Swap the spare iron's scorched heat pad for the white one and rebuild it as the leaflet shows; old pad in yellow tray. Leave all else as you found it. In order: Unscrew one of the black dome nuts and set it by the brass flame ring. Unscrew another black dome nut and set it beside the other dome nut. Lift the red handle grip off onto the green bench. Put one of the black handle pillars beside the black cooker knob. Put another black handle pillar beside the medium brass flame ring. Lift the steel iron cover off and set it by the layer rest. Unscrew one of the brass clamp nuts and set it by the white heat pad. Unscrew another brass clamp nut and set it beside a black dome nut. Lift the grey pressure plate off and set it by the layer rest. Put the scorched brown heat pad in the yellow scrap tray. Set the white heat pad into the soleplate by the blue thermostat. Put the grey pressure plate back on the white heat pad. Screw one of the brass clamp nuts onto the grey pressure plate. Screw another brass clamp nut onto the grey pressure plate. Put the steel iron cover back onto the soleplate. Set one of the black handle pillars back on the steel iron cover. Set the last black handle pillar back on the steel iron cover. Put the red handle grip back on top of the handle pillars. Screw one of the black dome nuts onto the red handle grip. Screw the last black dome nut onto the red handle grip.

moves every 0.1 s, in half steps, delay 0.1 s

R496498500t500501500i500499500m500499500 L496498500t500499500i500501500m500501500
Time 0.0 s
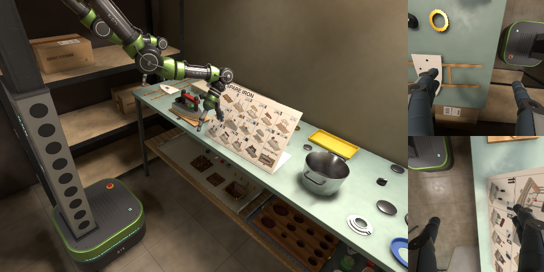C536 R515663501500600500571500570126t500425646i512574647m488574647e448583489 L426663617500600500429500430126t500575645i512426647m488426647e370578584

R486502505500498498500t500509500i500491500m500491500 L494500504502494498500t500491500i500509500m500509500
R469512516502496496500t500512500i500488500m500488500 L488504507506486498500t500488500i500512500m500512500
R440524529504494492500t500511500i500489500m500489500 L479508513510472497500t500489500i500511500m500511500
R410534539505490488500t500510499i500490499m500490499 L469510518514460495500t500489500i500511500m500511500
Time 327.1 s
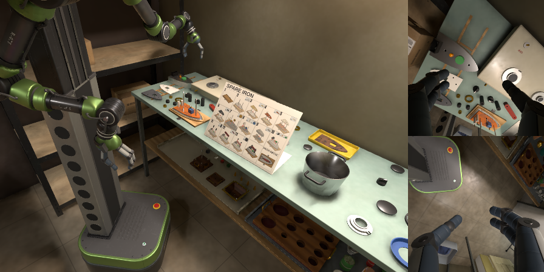C536 R431664423531595498595469494050t500466646i512532647m488532647e347584427 L485638673500600500597500474095t500557645i512445647m488444646e441584594

L432564462500488500500
L416580454500486500500
L410584451500484500500
L408588451500484500500
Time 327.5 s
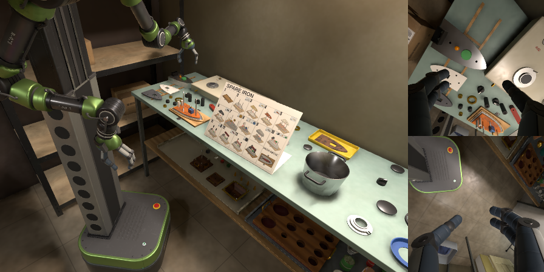C536 R430664423531595498595469494050t500466646i512532647m488532647e347584427 L473649667500600500598500481095t500557645i512445647m488444646e434593585

L408588451500484500500
L410588451502484500500
L410586451502484502500
L418580454500486502500
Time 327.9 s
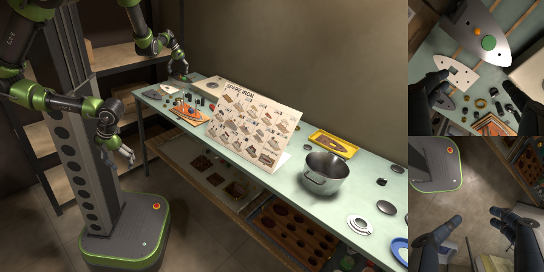C536 R430664423531595498595469494050t500466646i512532647m488532647e347584427 L458665658501600500600499491095t500557645i512445647m488444646e427600574

L428568460500490502500
L451548471500504500500
L473528485500522500500
L490514491500544500500
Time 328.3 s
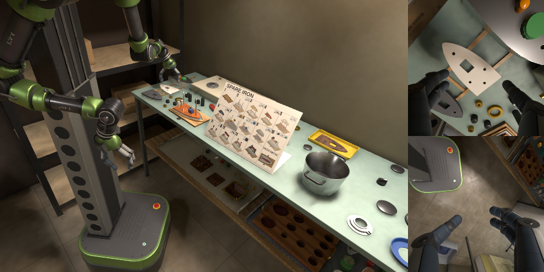C536 R430664423531595498595469494050t500466646i512532647m488532647e347584427 L446676652500600500600500494095t500557645i512445647m488444646e423602569

L498506498500562500500
L500504498500574500500
L500504498500578500500
L500504498500578500500
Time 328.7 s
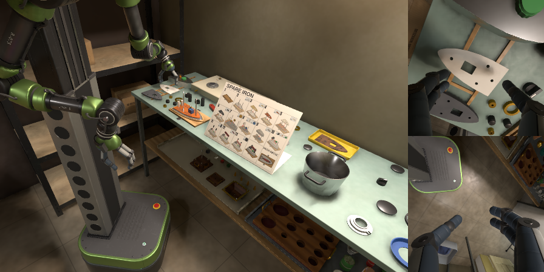C536 R430664423531595498595469494050t500466646i512532647m488532647e347584427 L445678652500600500591500458095t500557645i512445647m488444646e424598577

L500504498500578500500
L502504498500578500500
L502504498500580500500
L502504498500580500500
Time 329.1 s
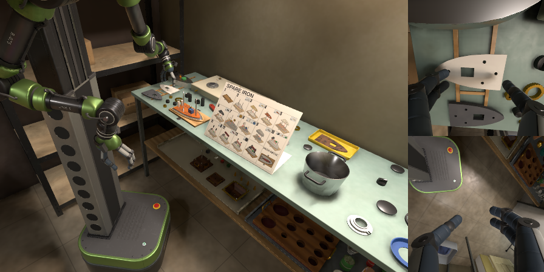C536 R430664423531595498595469494050t500466646i512532647m488532647e347584427 L445680652500600500562500421095t500557645i512444647m488444646e427593586

L500504498500578500500
L500506498500578502500
L500506498500578502500
L500504498500578500500
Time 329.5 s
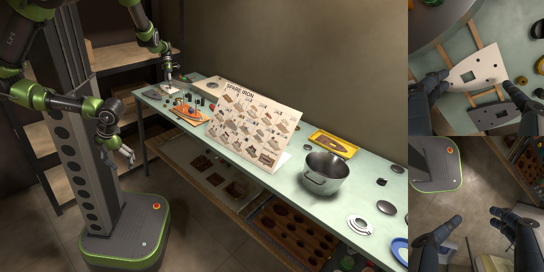C536 R430664423531595498595469494050t500466646i512532647m488532647e347584427 L445681652500600500518500402095t500557645i512444647m488444646e431588592

L500504498500578500500
L500504498500580500500
L500506496500578502500
L500504498500576502500
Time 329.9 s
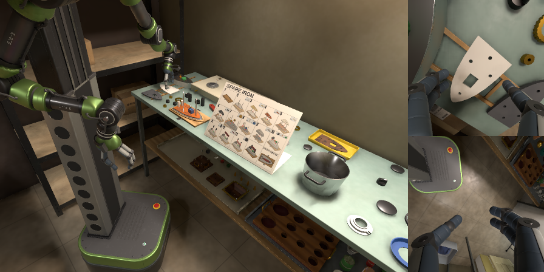C536 R430664423531595498595469494050t500466646i512532647m488532647e347584427 L445682652501600500477500403095t500557645i512444647m488444646e434586594

L500504498500568500500
L500502498500554500500
L500502496500538500500
L500500498500522500500
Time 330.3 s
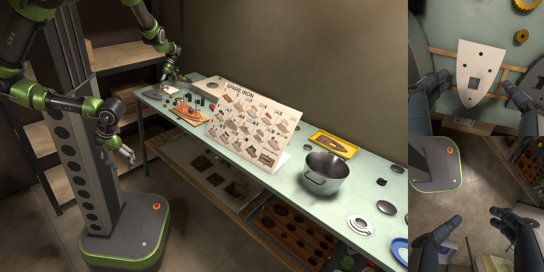C536 R430664423531595498595469494050t500466646i512532647m488532647e347584427 L445683652500600500439500421095t500557645i512444647m488444646e437587592

hold
hold
hold
hold
L500498498
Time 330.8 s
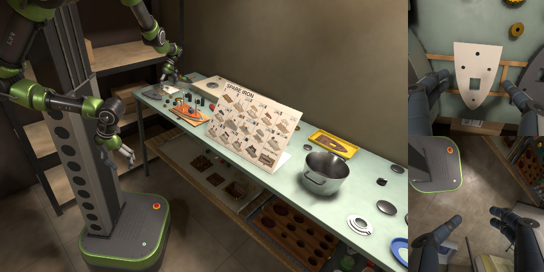C536 R430664423531595498595469494050t500466646i512532647m488532647e347584427 L445683652500600500432500427095t500557645i512444647m488444646e437588591

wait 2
L500512500
L498524502502498500500t500495500i500504500m500505500
L498532502t500494500i500505500
L498528498m500505500
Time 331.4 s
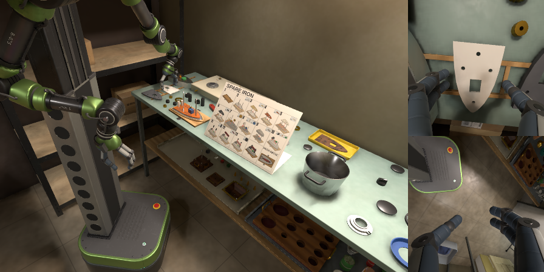C536 R430664423531595498595469494050t500466646i512532647m488532647e347584427 L445687652500600500432500426090t500554645i512447647m488447646e438584595

L500516496t500494500i500505500m500506500e517440561
L500506496t500494500i500505500m500505500e513446549
Lt500494500i500505500m500505500e507472524
Lt500500501i500500501m500505500e498508494
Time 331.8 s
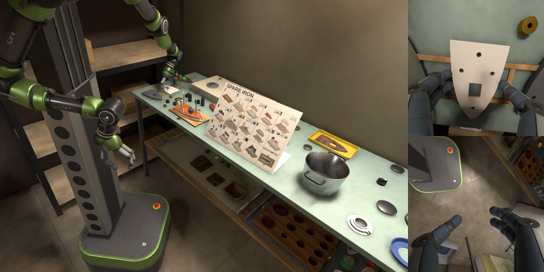C536 R430664423531595498595469494050t500466646i512532647m488532647e347584427 L445689652500600500432500426081t500549645i512450646m488452646e440577602

Lt500495500i500503500m500503500
Lt500486499i500511500m500510500e497514490
Lt500477497i500518499m500516499
Lt500475497i500519499m500518499
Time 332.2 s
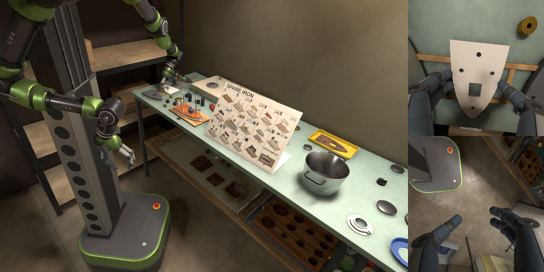C536 R430664423531595498595469494050t500466646i512532647m488532647e347584427 L445689652500600500432500426077t500547645i512451647m488453646e440578601

Li500520499m500518499
Lt500484499i500516499m500514499
Lt500487498m500511499
Li500512499
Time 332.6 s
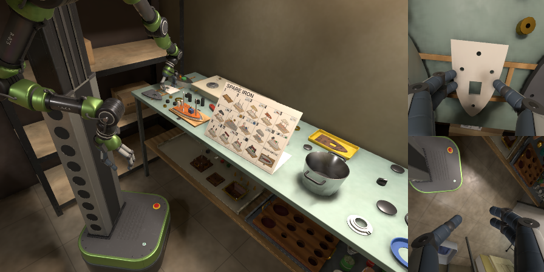C536 R430664422531595498595469494050t500466646i512532647m488532647e347584427 L445688652500600501433501426064t500539644i512457646m488459646e440578601

Lt500485498m500512499
Le500506496
L498500496t500483498i500514499m500513499
L500490496
